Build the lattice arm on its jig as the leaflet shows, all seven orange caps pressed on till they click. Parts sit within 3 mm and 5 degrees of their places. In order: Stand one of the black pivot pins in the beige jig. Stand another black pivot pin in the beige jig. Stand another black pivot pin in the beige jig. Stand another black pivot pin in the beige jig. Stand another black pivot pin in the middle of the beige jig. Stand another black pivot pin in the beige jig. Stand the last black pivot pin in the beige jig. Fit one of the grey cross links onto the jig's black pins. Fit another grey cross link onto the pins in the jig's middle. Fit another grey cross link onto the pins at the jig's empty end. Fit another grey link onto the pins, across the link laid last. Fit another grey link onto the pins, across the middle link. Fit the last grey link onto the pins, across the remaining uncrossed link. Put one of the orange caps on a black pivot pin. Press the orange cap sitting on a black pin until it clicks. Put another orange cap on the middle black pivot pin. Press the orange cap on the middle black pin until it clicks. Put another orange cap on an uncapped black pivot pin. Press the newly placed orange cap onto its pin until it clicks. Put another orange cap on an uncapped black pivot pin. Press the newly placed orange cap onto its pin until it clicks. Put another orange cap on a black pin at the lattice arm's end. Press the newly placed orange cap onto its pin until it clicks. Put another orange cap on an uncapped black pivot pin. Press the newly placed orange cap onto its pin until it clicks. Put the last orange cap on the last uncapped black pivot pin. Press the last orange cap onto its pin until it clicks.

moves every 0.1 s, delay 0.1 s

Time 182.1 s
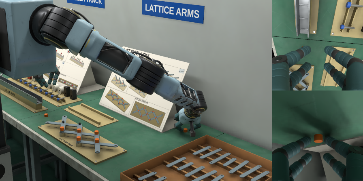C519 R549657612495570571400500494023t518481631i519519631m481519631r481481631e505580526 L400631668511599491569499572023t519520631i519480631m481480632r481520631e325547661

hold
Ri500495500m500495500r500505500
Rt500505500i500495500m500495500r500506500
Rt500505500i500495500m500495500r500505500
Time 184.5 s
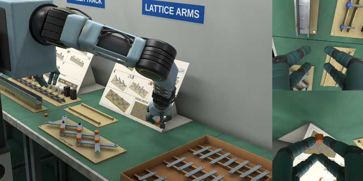C519 R515645602496571570400501494011t518490631i519516631m481506630r481495630e510563500 L401631668510599491569500572023t519520631i519480631m481480632r481520631e326546661

R440496508t500504499i500491497m500495498r500505498
R440497509501500500500i500492498m500497499r500503499
R440497509t500504499
R440497509r500504498
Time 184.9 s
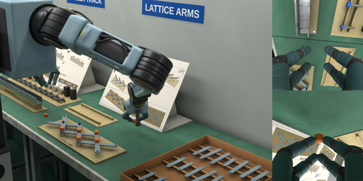C519 R496644604495571570400499493011t518489631i519516631m481506630r481494630e507570498 L401631668510599491569499572023t519520631i519480631m481480632r481520631e325547661

R440497509
R439497509
R439497509
R439497508
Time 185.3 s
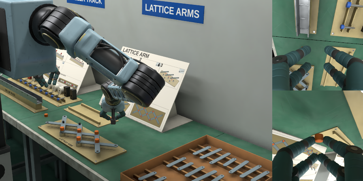C519 R471643607495571570400500493012t518489631i519517632m481507630r481494630e500584501 L401631668510599491569500572023t519520631i519480631m481480632r481520631e325547661

R439498508
R444500508
R454503506
R467505503
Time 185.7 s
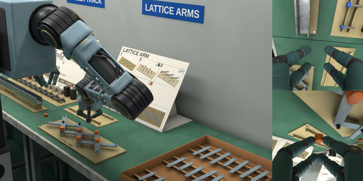C519 R452642610495571571400500493012t518489631i519517632m481507630r481494630e494592506 L400631668510599491569500572023t519520631i519480631m481480632r481520631e326547661

R482504501
hold
hold
hold
